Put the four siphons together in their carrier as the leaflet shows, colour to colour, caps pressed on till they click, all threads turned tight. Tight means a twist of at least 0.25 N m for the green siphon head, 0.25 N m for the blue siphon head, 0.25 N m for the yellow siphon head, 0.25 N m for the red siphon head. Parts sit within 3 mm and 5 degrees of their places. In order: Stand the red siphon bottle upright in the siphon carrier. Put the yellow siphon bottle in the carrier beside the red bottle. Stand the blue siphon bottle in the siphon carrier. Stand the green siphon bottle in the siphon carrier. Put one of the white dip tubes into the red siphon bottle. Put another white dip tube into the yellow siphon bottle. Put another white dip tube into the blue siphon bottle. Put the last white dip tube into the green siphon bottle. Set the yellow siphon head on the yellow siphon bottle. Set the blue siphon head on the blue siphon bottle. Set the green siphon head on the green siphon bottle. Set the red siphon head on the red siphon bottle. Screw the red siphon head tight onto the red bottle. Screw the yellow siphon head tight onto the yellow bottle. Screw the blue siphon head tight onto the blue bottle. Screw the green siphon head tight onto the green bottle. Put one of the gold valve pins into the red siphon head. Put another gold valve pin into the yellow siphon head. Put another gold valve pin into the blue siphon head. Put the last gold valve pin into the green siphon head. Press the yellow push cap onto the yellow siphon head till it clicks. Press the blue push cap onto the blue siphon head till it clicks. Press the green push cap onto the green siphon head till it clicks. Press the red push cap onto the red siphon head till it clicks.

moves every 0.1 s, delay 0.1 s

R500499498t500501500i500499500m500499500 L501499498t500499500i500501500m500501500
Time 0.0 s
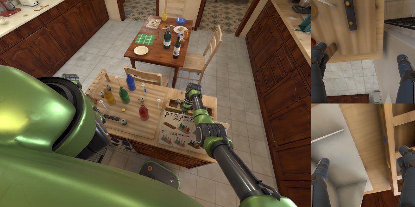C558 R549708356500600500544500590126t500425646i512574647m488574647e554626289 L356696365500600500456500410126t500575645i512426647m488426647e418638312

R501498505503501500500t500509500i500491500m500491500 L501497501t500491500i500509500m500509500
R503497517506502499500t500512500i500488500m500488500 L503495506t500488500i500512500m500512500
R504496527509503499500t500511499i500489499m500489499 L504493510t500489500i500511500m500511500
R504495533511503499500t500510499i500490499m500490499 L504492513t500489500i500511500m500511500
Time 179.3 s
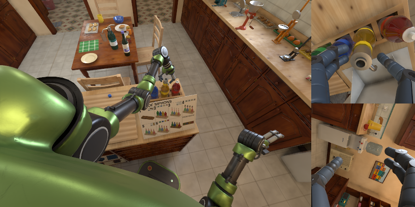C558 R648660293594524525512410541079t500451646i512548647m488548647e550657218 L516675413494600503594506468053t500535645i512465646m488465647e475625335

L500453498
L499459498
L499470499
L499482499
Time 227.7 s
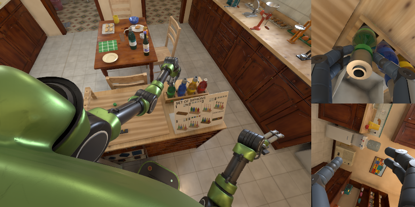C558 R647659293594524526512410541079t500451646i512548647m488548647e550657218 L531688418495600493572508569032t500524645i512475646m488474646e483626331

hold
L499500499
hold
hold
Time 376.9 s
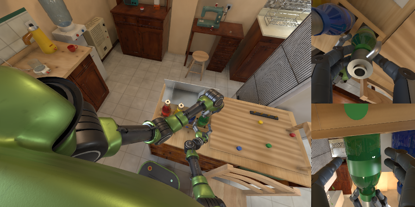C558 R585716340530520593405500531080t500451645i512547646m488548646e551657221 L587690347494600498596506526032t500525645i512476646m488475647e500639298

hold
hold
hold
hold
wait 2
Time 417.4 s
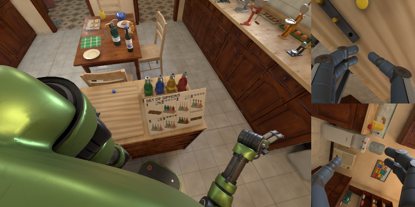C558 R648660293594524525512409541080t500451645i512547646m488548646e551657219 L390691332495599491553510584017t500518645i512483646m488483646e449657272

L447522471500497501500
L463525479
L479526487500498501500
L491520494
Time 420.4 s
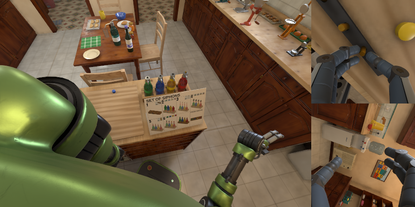C558 R648660293594524525512409541080t500451645i512547646m488548646e551657219 L371711321494599490549511586010t500513645i512486646m488487646e443657274

Lt500497500i500502500m500505500
Lt500501500i500499500m500505500
Lt500499499i500501499m500502500
Lt500495498i500504499m500501499
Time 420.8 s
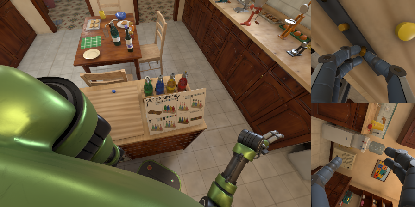C558 R648660293594524525512409541080t500451645i512547646m488548646e551657219 L371711321494599490549511586004t500511646i512487647m488493647e443657274

Lt500494498i500505499m500501499
L500497499
L500487499i500506498
L502474500
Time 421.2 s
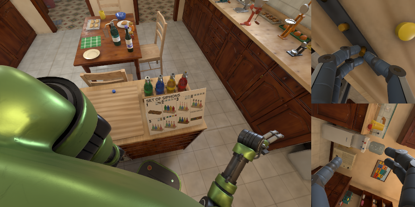C558 R648660293594524525512409541080t500451645i512547646m488548646e551657219 L371710321494599490549511586002t500509645i512487647m488494646e443657274

L511460505t500497499
L522452511500501500500
L536454519500502500500
L548461525500503499500
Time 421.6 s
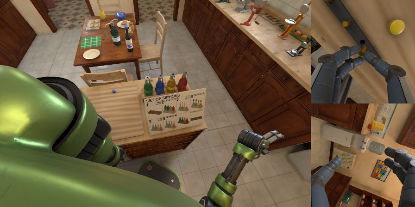C558 R648660293594524525512409541080t500451645i512547646m488548646e551657219 L374700323494599491550511586002t500509645i512487647m488494646e444657274

L556469530500504499500
L559473532500504499500
L561475533500504500500
L561476533500504500500
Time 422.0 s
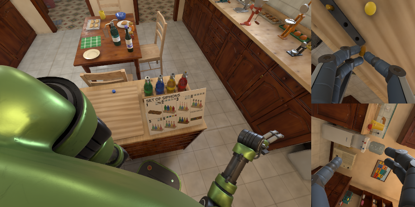C558 R648660293594524525512410541080t500451645i512547646m488548646e551657219 L390689332494599490553511584002t500509645i512487647m488494646e449657272

L561477533501504499500
L561477533501504499500
L561477534501504499500
L561477534501504499500
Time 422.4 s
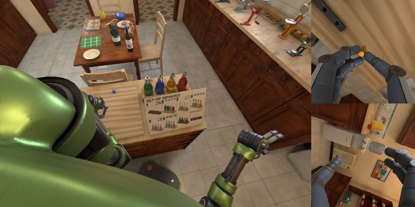C558 R648660293594524525512410541080t500451645i512547646m488548646e551657219 L409681343493599491557512582002t500509645i512487647m488494646e451657271

L561477534501504499500
L561477534500503499500
L561476533500503499500
L561476534500504499500
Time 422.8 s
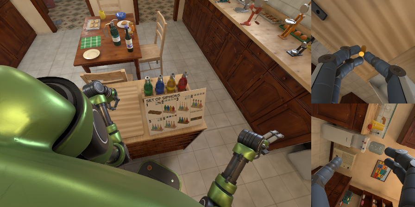C558 R648660293594524525512409541080t500451645i512547646m488548646e551657219 L429674354493599491560512579002t500509645i512487647m488494646e450657275

L561476533501504499500
L561477533501504499500
L561477533501504499500
L561477534500504499500
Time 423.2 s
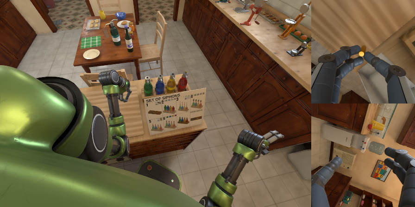C558 R648660293594524525512409541080t500451645i512547646m488548646e551657219 L448667366493599491563511576002t500509645i512487647m488494646e450656285

L561476534500504500500
L561476534500504500500
L561476533501504499500
L561476533501504499500
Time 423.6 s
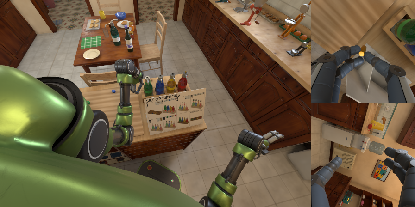C558 R648660293594524525512409541080t500451645i512547646m488548646e551657219 L468659377492599491567512574002t500509645i512487647m488494646e455652299

L561476533501504499500
L561477533
L562478533500503500500
L562478534501504500500
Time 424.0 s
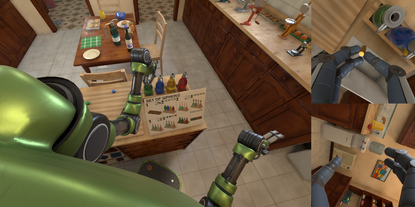C558 R648660293594524525512409541080t500451645i512547646m488548646e551657218 L487652388492599492570511571002t500509645i512487647m488494646e463646313

L562479534501504499500
L562481534501504499500
L562483534501504499500
L562486533501504500500
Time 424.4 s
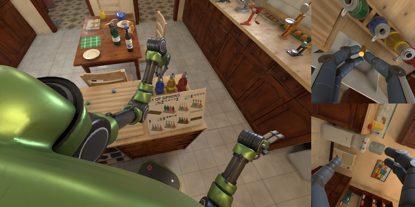C558 R648660293594524525512409541080t500451645i512547646m488548646e550657218 L507646400492599492573512568002t500509645i512487647m488494646e473636325

L557492531501504500500
L550500527
L533512518501502499500
L517520509
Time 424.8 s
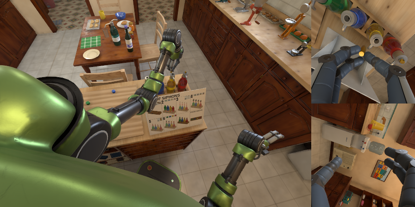C558 R648660292594524525512409541080t500451645i512547646m488548646e550657218 L526643411491599492575512565002t500509645i512487647m488494646e484623334

L505519503
hold
hold
hold
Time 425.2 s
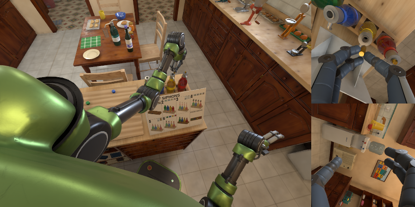C558 R648660292594524525512409541080t500451645i512547646m488548646e550657218 L531648413491599493576511564002t500509645i512487647m488494646e485622334

hold
hold
L496499504499500502500
L493500507499500504500
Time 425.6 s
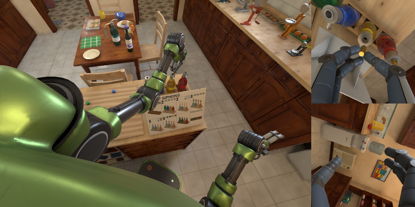C558 R648660292594524525512409541080t500451645i512547646m488548646e550657218 L531649413492599493576511564002t500509645i512487647m488494646e485623334

L494502507499500504500
L496506504
L498511501
L499515500
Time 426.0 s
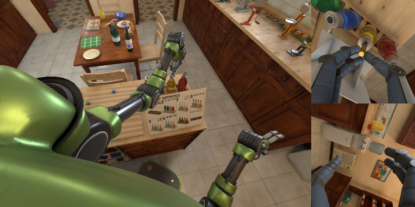C558 R648660292594524525512409541080t500451645i512547646m488548646e550657218 L529650415488599492576514564002t500509645i512487647m488494646e486620335

L499517499
L499516499
L499513499
L499509499
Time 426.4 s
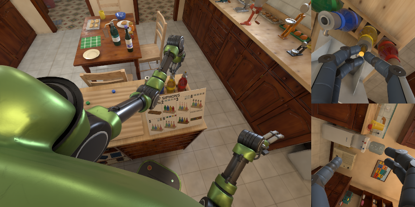C558 R648660292594524525512409541080t500451645i512547646m488548646e550657218 L529655416488599492576515564002t500509645i512487647m488494646e485622335

L499505499
hold
hold
hold
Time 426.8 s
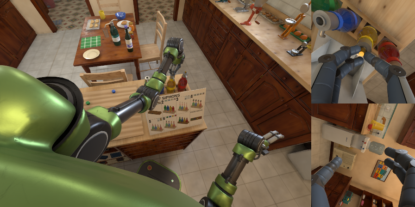C558 R648660292594524525512409541080t500451645i512547646m488548646e550657218 L529658416488599492576515564002t500509645i512487647m488494646e485622334

hold
hold
hold
L499499498
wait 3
Lt500498500i500505498
Lt500499500i500502499
Lt500501500i500499500m500499500
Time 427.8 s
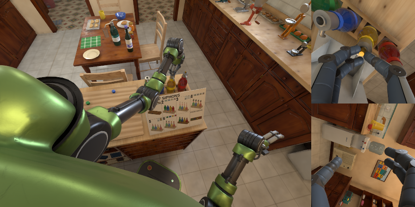C558 R648660292594524525512409541080t500451645i512547646m488548646e550657218 L529658415488599492576515564002t500510646i512487647m488494646e485623334

Lt500502499i500497500m500497500
Lt500503499i500496500m500496500
Lt500504500i500496500m500495500
Lt500506501m500492501
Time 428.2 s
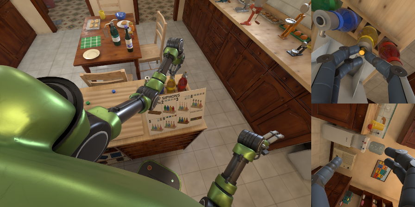C558 R648660292594524525512409541080t500451645i512547646m488548646e550657218 L529658415488599492576515564006t500512645i512484647m488492646e485623334

Li500500499m500493501
Lt500503500
Li500501500
L499497499m500498500
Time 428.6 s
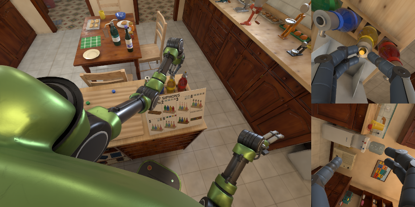C558 R648660292594524525512409541080t500451645i512547646m488548646e550657218 L529658416488599492576515564017t500517646i512483646m488484647e485623334

L498487498499500500500m500499500
L494476496498500499500
L477475487499498499500
L459481477499497499500
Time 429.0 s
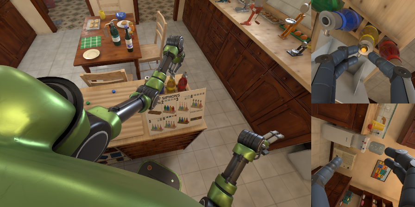C558 R648660292594524525512409541080t500451645i512547646m488548646e550657218 L528653415488599491576515564017t500518646i512483647m488483647e485622334

L444493468500496499500
L438502465500496499500
L435508462500496500500
L435510462500496500500
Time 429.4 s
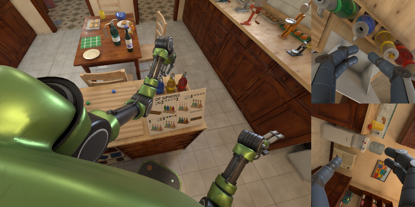C558 R648660292594524525512409541080t500451645i512547646m488548646e550657218 L512651406490599491573513567017t500518646i512483647m488483647e477631329

L434511462499496501500
L435512462499496500500
L435513462499496500500
L435514463500496500500
